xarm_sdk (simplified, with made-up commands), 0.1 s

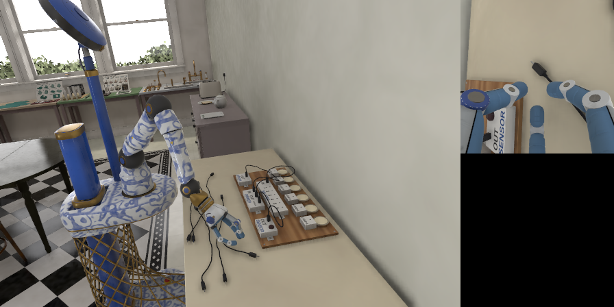R 454 -415 61, 58 -46 -67, -54 41 -74, 27, tips 0 -21 147, 18 11 147, -19 11 147. Base. Camera 347 -1290 750, 12 92 -38, 98 -16 -9
arm.set_servo_cartesian([453.8, -415.0, 60.5, -132.4, -0.4, -127.7])
arm.set_gripper_position(160)
arm.move_thumb(0.0, -21.5, 146.5)
arm.move_index(18.2, 10.8, 146.7)
arm.move_middle(-18.8, 10.6, 146.9)
base.move(0.0, 0.0, 0.0)

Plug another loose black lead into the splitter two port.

arm.set_servo_cartesian([456.4, -417.3, 49.4, -132.1, -0.7, -127.9])
arm.set_gripper_position(157)
arm.move_thumb(0.0, -21.3, 146.4)
arm.move_index(18.6, 10.1, 146.0)
arm.move_middle(-18.7, 10.6, 147.0)
base.move(0.1, 0.0, 0.0)
